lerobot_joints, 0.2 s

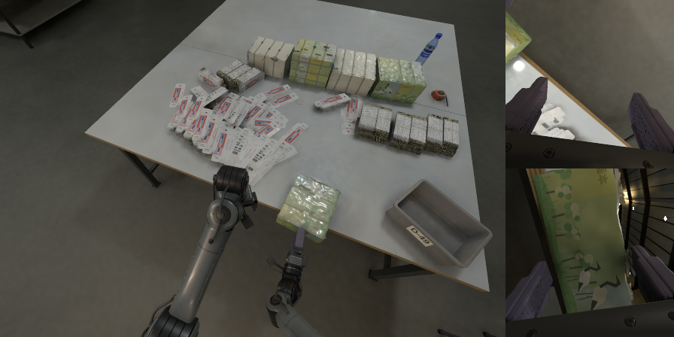R joints -11 -8 -21 51 64 35 124, 379 -243 43, 87 -49 -1, 1 0 100, 94. L joints 21 -9 -35 92 11 -115 26, 462 -20 252, 0 0 -100, 0 100 0, 94. Torso joints 556. Base. Camera 225 -15 913, 49 -12 -86, -23 -97 0
{"right_j1.pos": -10.7, "right_j2.pos": -8.3, "right_j3.pos": -20.6, "right_j4.pos": 50.6, "right_j5.pos": 64.5, "right_j6.pos": 35.4, "right_j7.pos": 123.6, "right_grip.pos": 100, "left_j1.pos": 21.1, "left_j2.pos": -9.3, "left_j3.pos": -34.8, "left_j4.pos": 92.2, "left_j5.pos": 11.1, "left_j6.pos": -115.1, "left_j7.pos": 25.5, "left_grip.pos": 100, "t1.pos": 555.7, "forward.pos": 0.0, "left.pos": 0.0, "turn_left.pos": 0.0}

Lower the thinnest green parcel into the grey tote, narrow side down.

{"right_j1.pos": -8.2, "right_j2.pos": -7.4, "right_j3.pos": -19.6, "right_j4.pos": 49.7, "right_j5.pos": 62.4, "right_j6.pos": 34.1, "right_j7.pos": 122.9, "right_grip.pos": 100, "left_j1.pos": 21.1, "left_j2.pos": -9.3, "left_j3.pos": -34.8, "left_j4.pos": 92.2, "left_j5.pos": 11.1, "left_j6.pos": -115.1, "left_j7.pos": 25.5, "left_grip.pos": 100, "t1.pos": 555.7, "forward.pos": 0.0, "left.pos": 0.0, "turn_left.pos": 0.0}
